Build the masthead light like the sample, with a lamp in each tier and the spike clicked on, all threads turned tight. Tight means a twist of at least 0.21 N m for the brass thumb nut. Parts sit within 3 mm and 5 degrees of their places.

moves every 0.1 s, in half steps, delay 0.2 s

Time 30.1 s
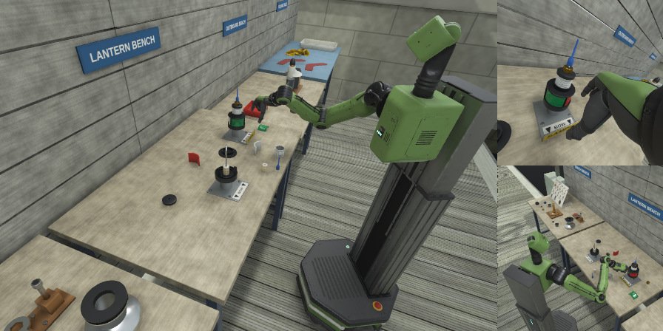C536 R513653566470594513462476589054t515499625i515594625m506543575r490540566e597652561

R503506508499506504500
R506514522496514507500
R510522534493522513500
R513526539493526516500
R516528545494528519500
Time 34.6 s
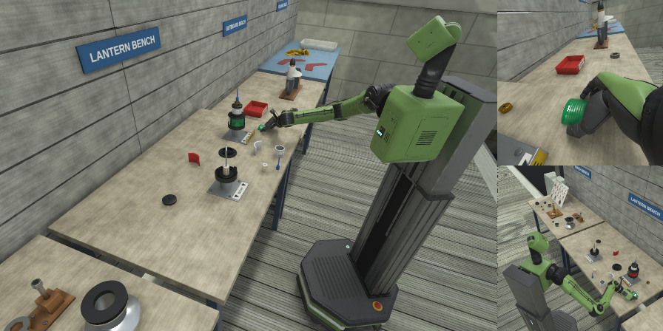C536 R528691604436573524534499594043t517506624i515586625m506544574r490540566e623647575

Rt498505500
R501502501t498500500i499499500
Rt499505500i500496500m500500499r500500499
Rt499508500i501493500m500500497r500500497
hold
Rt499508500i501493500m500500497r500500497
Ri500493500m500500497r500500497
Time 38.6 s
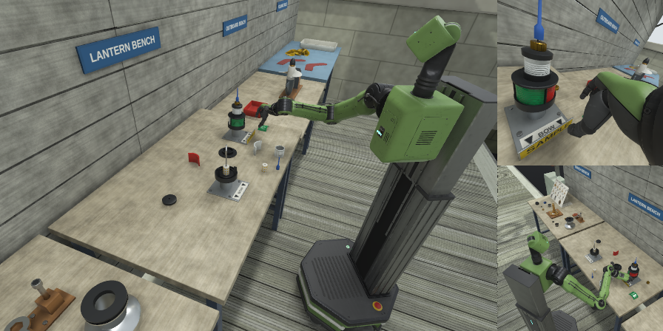C536 R517668580463591517477473594042t515508624i515586625m506544574r490540566e610650569

R491474472511480485500
R495480482507486490500
R498490490504492496500
hold
hold
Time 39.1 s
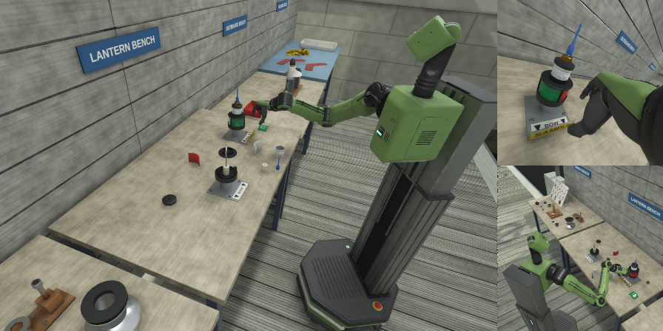C536 R515660572473594519455470584042t515508624i515586625m506544574r490540566e604652566

B500500499
R499500499 B500500490
B500500472
R501500501 B500500454
B500500443
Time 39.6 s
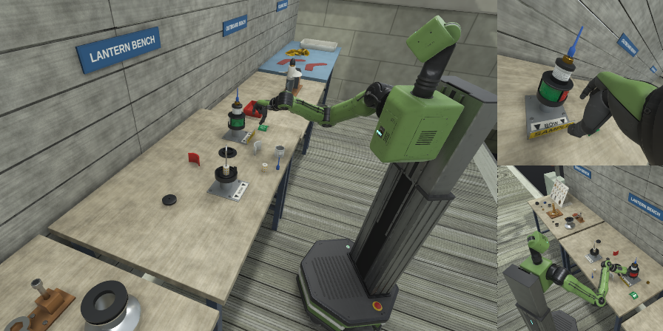C536 R516660573473594520455469584042t515508624i515586625m506544574r490540566e605652566

R503500503 B500500442
B500500449
B500500464
B500500483
R497500497
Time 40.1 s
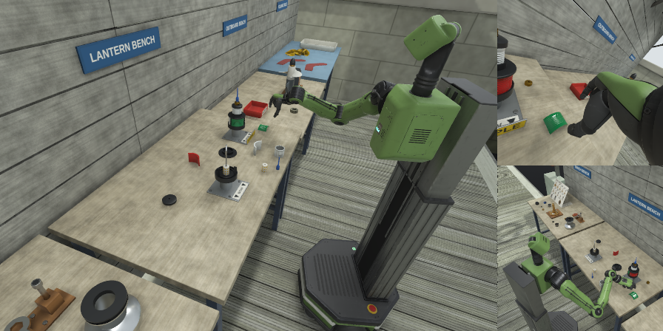C536 R539660598477594525472469591042t515508624i515586625m506544574r490540566e625652574

hold
hold
hold
hold
R494506500501494493500
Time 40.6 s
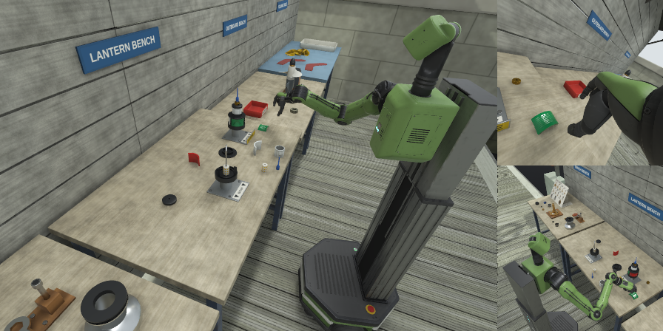C536 R543660601478594525474469592042t515508624i515586625m506544574r490540566e628652575

R489514500504488487500
R483520501504482481500
R480524501505478477500
R480526501506476476500
R482526499506476476500
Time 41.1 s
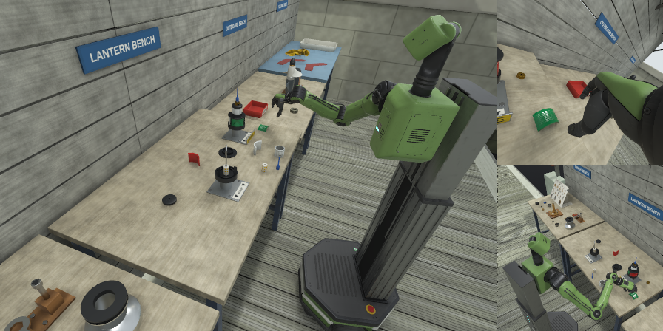C536 R541663601484595526464470588042t515508624i515586625m506544574r490540566e626653573

R480526498505476477500
R477526498505474477500
R477524498506474479500
R477524495506474479500
R479524494506472479500
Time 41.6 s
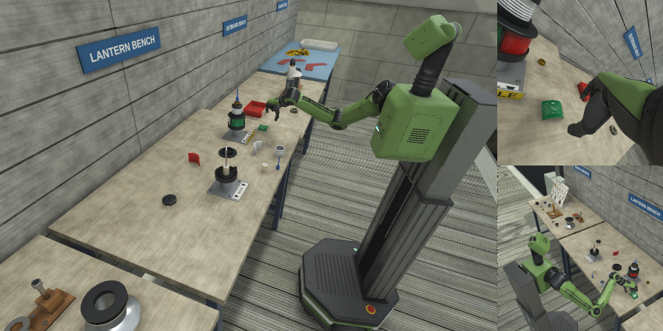C536 R536670601500596529439477576042t515508624i515586625m506544574r490540566e620657568

R479524494506472479500
R479524494508472480500
R477524492508472480500
R477522492508472480500
R476520491508472483500
